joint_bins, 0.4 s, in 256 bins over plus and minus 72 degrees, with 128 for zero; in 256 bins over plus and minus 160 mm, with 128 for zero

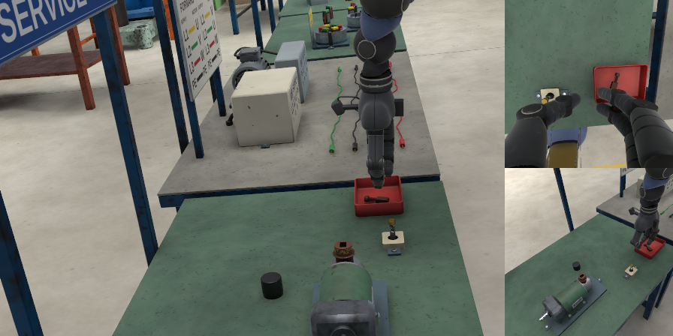R joints 121 40 -124 109 -73 14 -109, 745 -276 109, 4 -7 -100, -10 -99 6, 28, tips 0 -26 176, 15 24 178, -15 25 179. Torso joints 590. Base. Camera 732 1033 667, 19 -91 -37, -98 -14 -14

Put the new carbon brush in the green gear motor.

124 121 134 131 131 132 131 47 128 128 128 128 128 128 128 128 128 128 128 128 128
